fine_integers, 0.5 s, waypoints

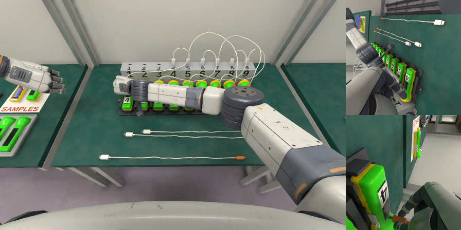R 654 212 78, 81 1 -59, -1 100 1, 0, tips 16 37 124, 16 59 126, 7 45 63, -10 43 56, -22 42 51. L 509 401 216, 60 1 -80, 28 93 22, 13, tips 15 -27 124, 16 -67 125, 6 -43 74, -10 -41 66, -21 -39 59. Base. Head 0 55. Camera 122 0 605, 57 0 -82, 0 -100 0
65398,21227,7835,-68,22002,117,31,1579,3651,12444,1576,5872,12565,683,4490,6309,-1041,4320,5578,-2180,4199,5059,50912,40078,21578,4505,24696,1563,1345,1483,-2654,12418,1557,-6659,12504,617,-4340,7424,-975,-4051,6572,-2115,-3871,5924,0,0,0,6,9612

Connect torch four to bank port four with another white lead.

65495,21031,7419,-2,22121,239,69,1608,5085,12033,1771,4406,12075,674,4501,6315,-1013,4252,5600,-2202,4191,5031,50922,40082,21565,4503,24697,1562,1362,1509,-2762,12417,1512,-6533,12501,633,-4343,7400,-977,-4053,6587,-2092,-3872,5925,-15,5,3,-55,9590
